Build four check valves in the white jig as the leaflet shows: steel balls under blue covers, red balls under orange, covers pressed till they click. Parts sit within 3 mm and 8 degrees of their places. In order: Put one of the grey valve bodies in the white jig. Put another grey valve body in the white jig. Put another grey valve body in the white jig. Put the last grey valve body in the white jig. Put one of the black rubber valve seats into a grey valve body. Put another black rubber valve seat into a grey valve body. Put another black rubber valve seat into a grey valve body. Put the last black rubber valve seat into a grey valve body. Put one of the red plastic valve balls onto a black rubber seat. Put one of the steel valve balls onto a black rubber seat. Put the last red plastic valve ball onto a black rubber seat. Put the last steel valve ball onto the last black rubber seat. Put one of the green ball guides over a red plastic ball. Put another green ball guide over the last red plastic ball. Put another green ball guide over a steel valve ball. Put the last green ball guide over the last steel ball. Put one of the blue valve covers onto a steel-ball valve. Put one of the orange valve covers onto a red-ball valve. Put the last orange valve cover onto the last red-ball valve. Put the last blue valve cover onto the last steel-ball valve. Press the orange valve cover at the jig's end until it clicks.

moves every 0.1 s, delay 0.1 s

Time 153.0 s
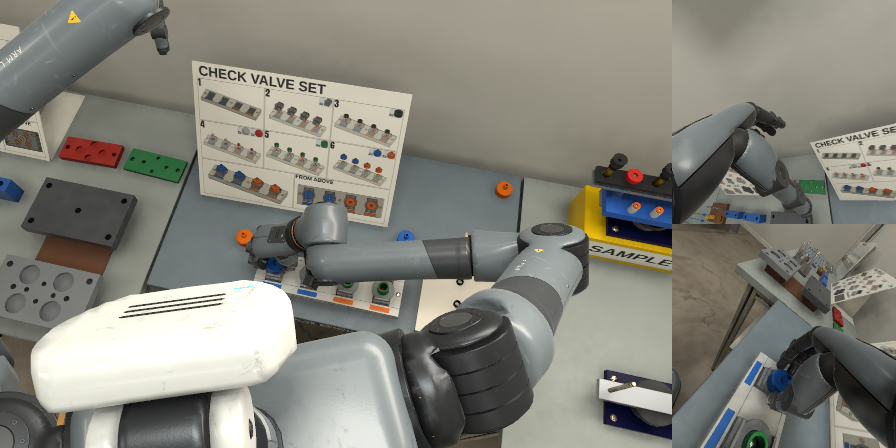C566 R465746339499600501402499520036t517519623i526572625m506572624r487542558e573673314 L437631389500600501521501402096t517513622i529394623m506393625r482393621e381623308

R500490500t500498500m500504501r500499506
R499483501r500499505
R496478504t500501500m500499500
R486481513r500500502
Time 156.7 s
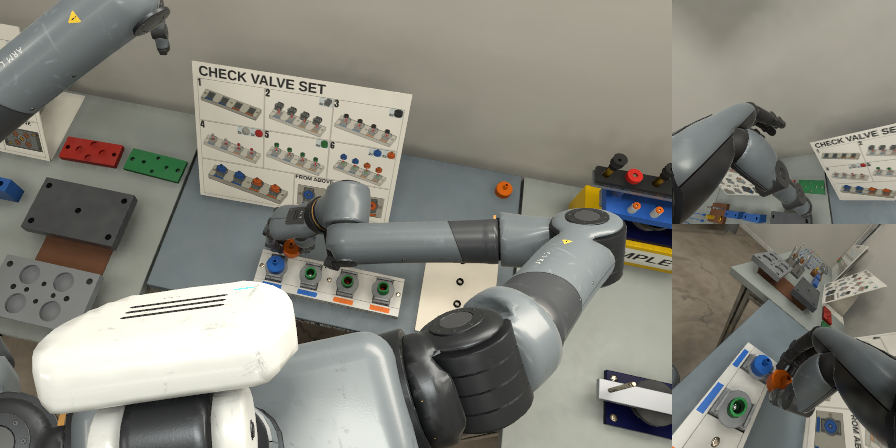C566 R476737343499600501402498521026t516525623i525567624m506568624r487541557e583661313 L437631389500600501520501402096t517513622i529394623m506393625r482393621e381623308

R545504477
R542504479
R531505485
R520506490
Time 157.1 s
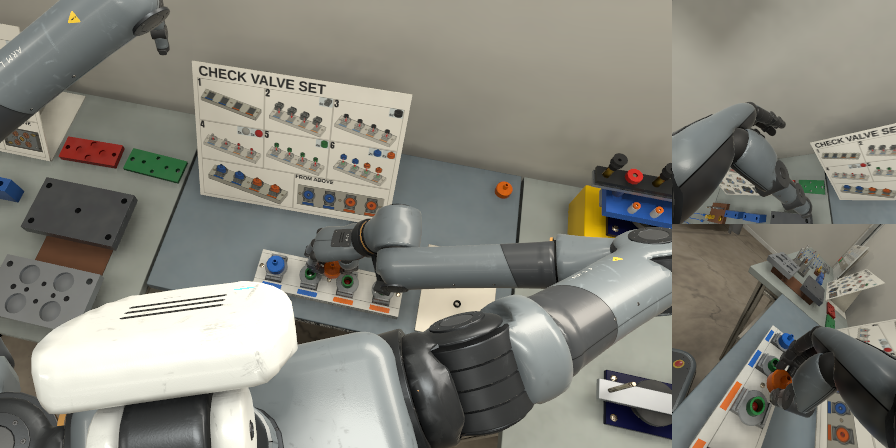C566 R496738334499600501402498520026t516525623i525567624m506568624r486543556e595649301 L437631389500600501521501402096t517513622i529394623m506393625r482393621e381623308

R509504495t506534487i499483495m500483493
R503502499t505527491i499487496m500486494
Rt505526492m500486495
R500500500
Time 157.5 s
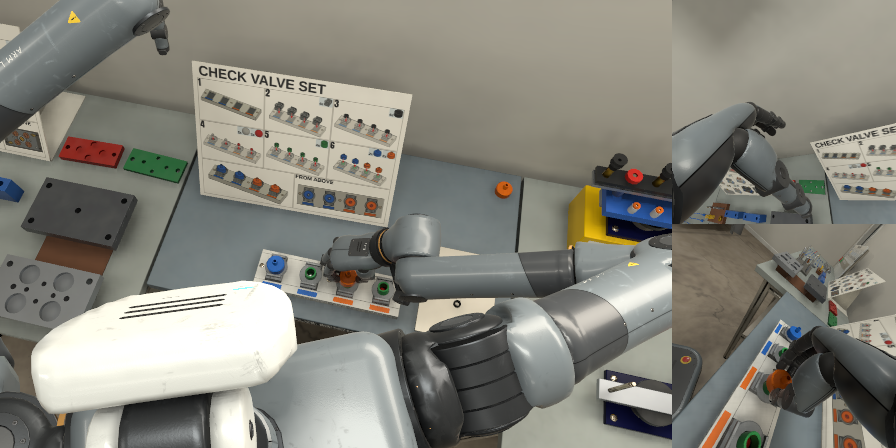C566 R502740331499600501402499520026t517525623i525567624m506568624r486543556e597646298 L437631389500600501521501402096t517513622i529394623m506393625r482393621e381623308

Rt503527491m500487495
R499502500
R499505500
R500506500
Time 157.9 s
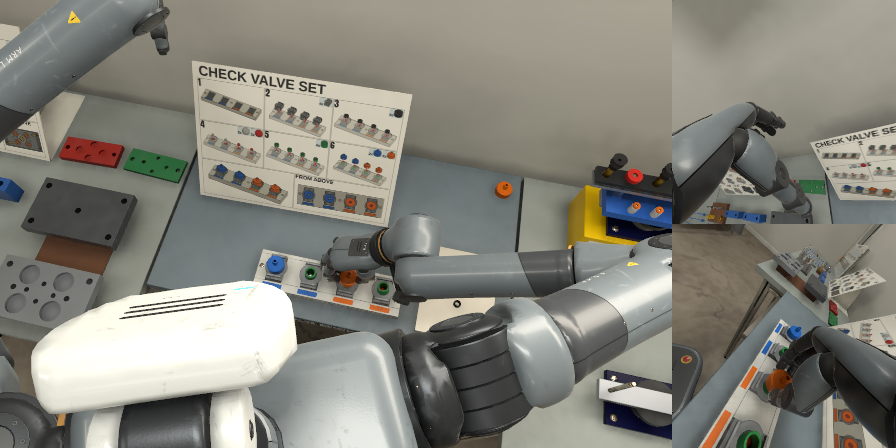C566 R501740331499600501402499520027t518524623i525567624m506567624r486543556e597646298 L437631389500600501521501402096t517513622i529394623m506393625r482393621e381623308

R500506500
R500506500
R500505500
hold
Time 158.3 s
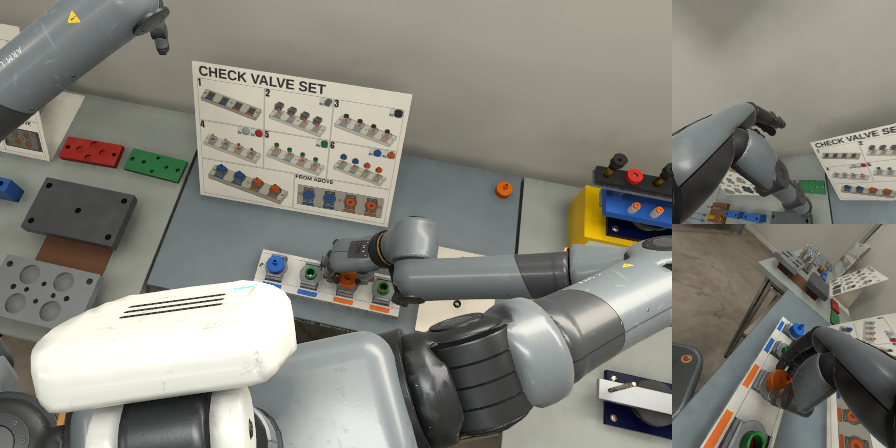C566 R501743331499600501402499520027t518524623i525567624m506567624r486543556e597648298 L437631389500600501521501402096t517513622i529394623m506393625r482393621e381623308

hold
R500500500
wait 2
R500503500
R500506500
R500509500
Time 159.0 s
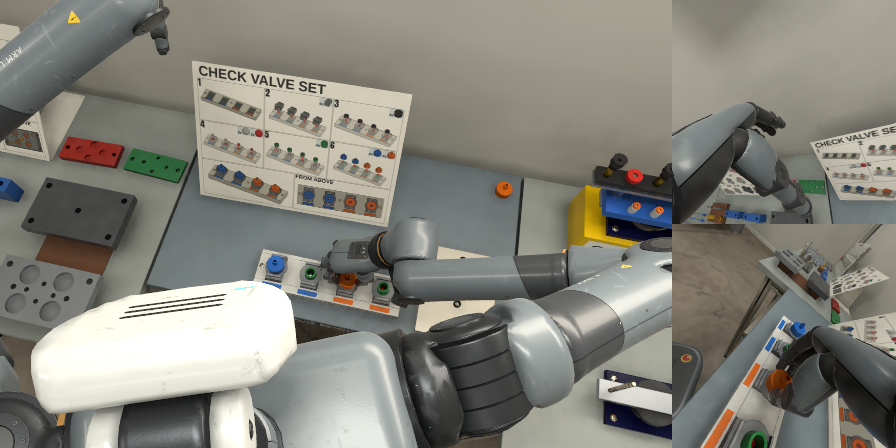C566 R501744331499600501402499520027t518524623i525567624m506567624r486543556e596649298 L437631389500600501521501402096t517513622i529394623m506393625r482393621e381623308

R500510500
R501513499t502531490i499486496m500486495
R502515500t503535487i499485495m500485494
R502515500t503538485i499483495m500483494
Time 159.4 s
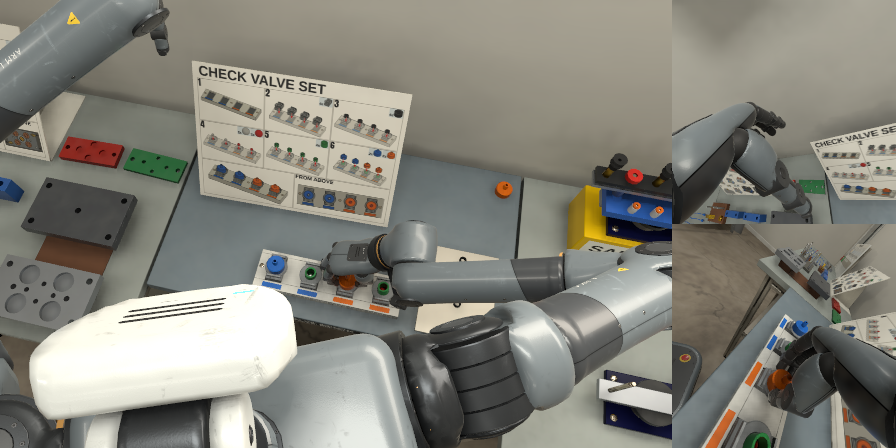C566 R501746331498600501402498520026t518523623i525566624m506566623r486543556e596651298 L437631388500600501521501402096t517513622i529394623m506393625r482393621e381623308

R502512500
R502505500
R502499500m500484494
R502496500
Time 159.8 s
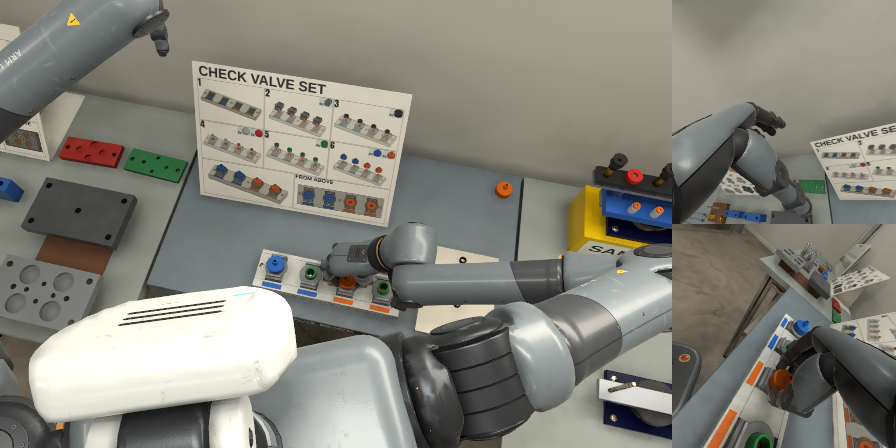C566 R501747331498600501402498520026t518524623i525566624m506566623r486543556e596652298 L437631388500600501521501402096t517513622i529394623m506393625r482393621e381623308

R501493500
hold
R501497499
hold
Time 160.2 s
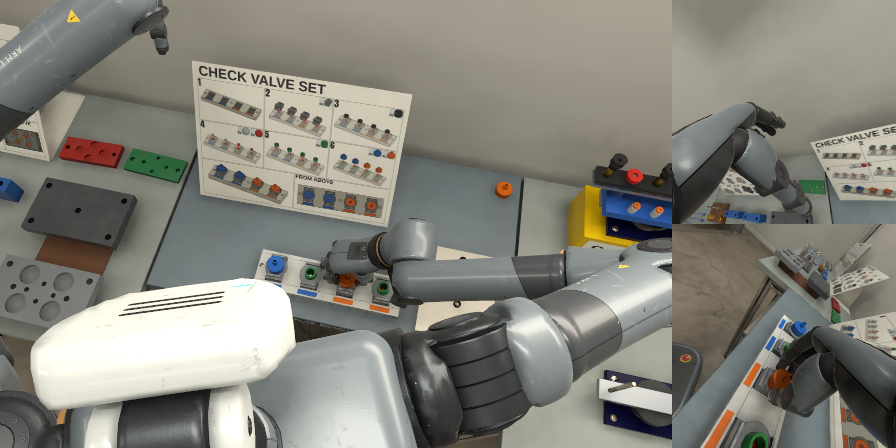C566 R501745331499600501402499520026t517524623i525566624m506567624r486543556e596650298 L437631389500600501521501402096t517513622i529394623m506393625r482393621e381623308

Rt504530490i499486496m500484494
Rt504526492i499488497m500486495
hold
R499501499
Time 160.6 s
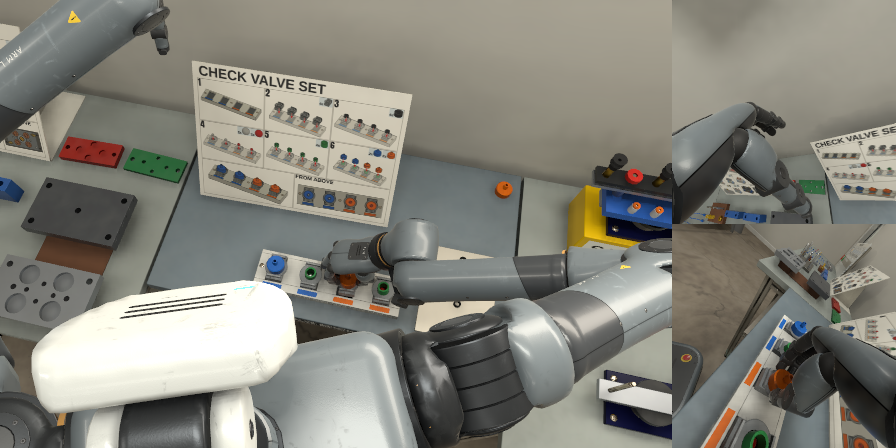C566 R501745331499600501402499520026t517524623i525566624m506567624r486543556e596649298 L437631389500600501521501402096t517513622i529394623m506393625r482393621e381623308

R499502499
R500504499
R500506500
Rt503530490i499485495m500484494
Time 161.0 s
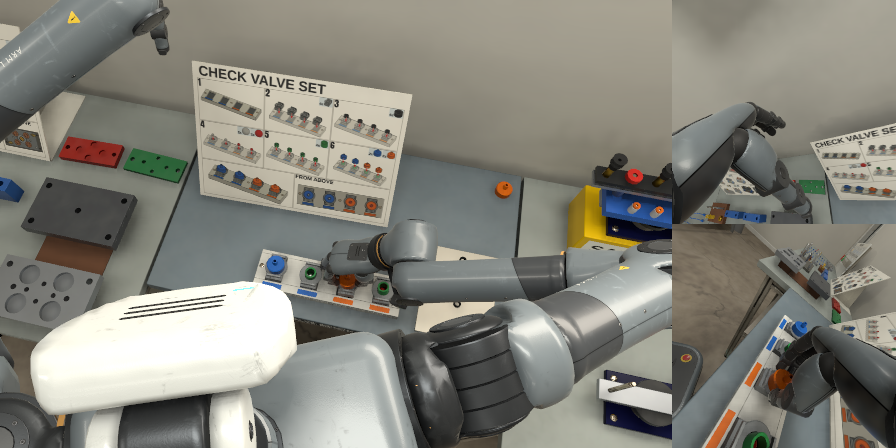C566 R501745331499600501402499520026t518524623i525567625m506568624r486543556e596650298 L437631388500600501521501402096t517513622i529394623m506393625r482393621e381623308

Rt503533488i499483494m500482492
Rt504536486i498481493m500481491
hold
R501503500
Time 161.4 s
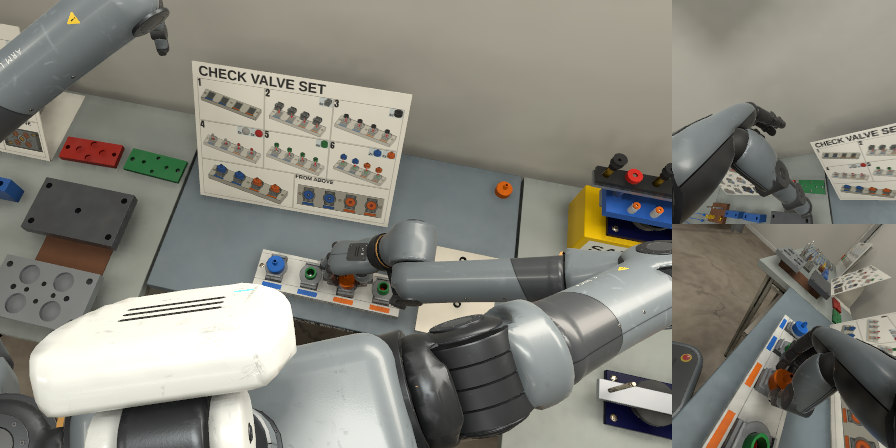C566 R501745331499600501402499520026t517524623i525566624m506567624r486543556e596651298 L437631388500600501521501402096t517513622i529394623m506393625r482393621e381623308

R501501500
R500499500
R499499500500503501500
R499500500500504501500t504536486i499483494m500482492
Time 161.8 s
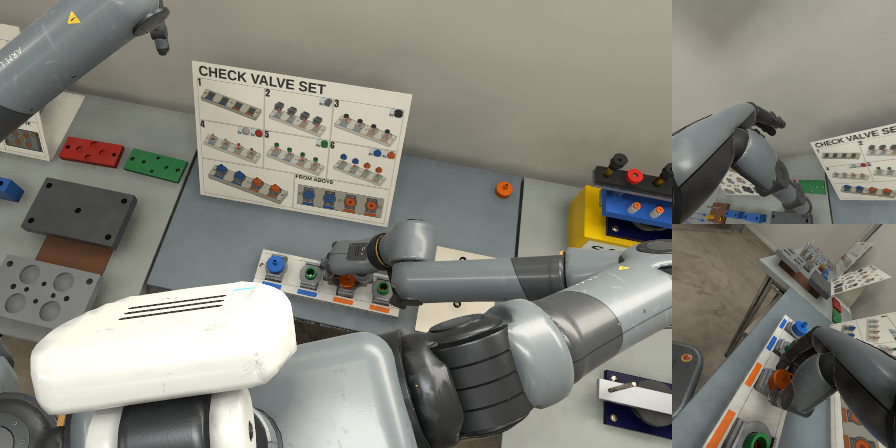C566 R501745331499600501402499520026t517524623i525566624m506567624r486543556e596650298 L437631389500600501521501402096t517513622i529394623m506393625r482393621e381623308

R499502500500502500500t503529491i499487496m500486495
R500503500t503526492i499488497m500487495
R500503499
R500502499i499488496
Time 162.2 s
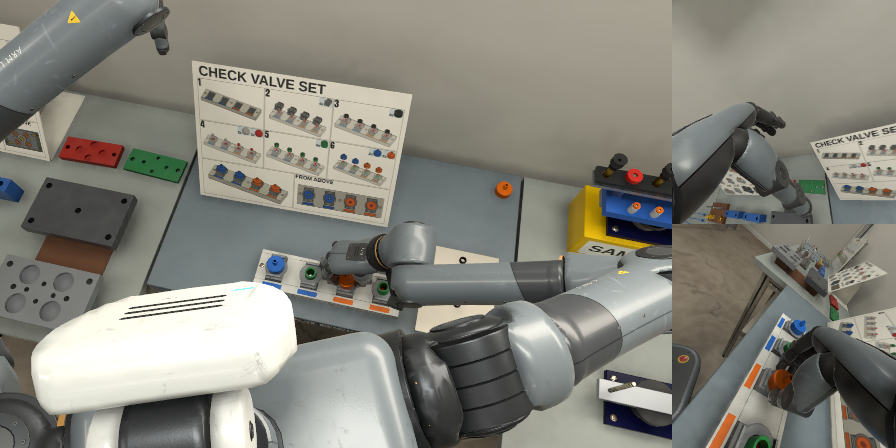C566 R501746331499600501403499524026t517524623i525566624m506567624r486543556e596652297 L437631388500600501521501402096t517513622i529394623m506393625r482393621e381623308

R501501500
hold
hold
Rt503523494i499490497m500488496
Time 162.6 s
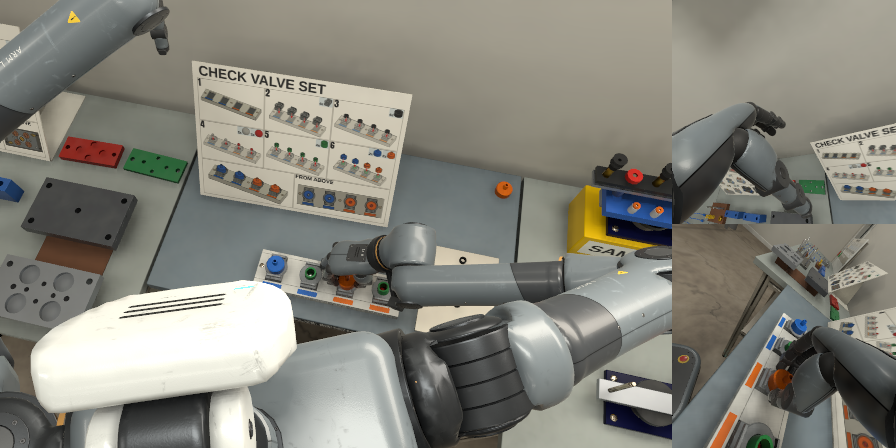C566 R501746331499600501403499524026t517524623i525566624m506567624r486543556e596652297 L437631389500600501521501402096t517513622i529394623m506393625r482393621e381623308

R500501500t501510498i500496499m500495498
Rt500499500i500501500m500501500
hold
Rt500499500i500502500m500502500
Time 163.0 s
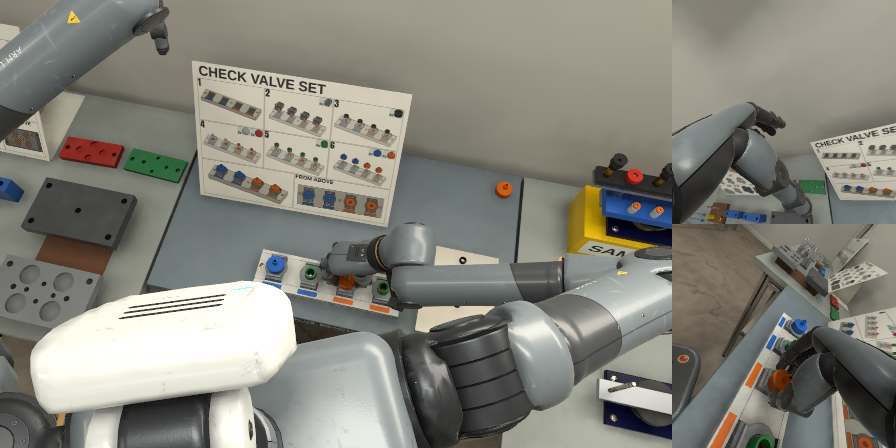C566 R501746331499600501403499524029t517522624i525567624m506568624r486543556e596652297 L437631389500600501521501402096t517513622i529394623m506393625r482393621e381623308

Rt500499500i500502500m500502500
Rt500496500i500505500m500505500
Rt500493499i501508500m500508500r500499505
Rt500495499m500506500
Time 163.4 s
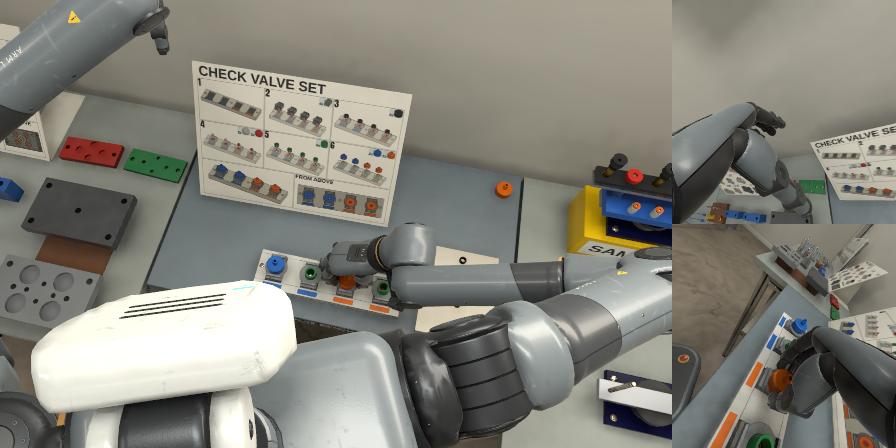C566 R501747331499600501403499524035t517519624i526571624m506572624r486543556e596652297 L437631389500600501521501402096t517513622i529394623m506393625r482393621e381623308

Rt500498500r500499505
Rr500499505
Rr500499505
Rr500499504
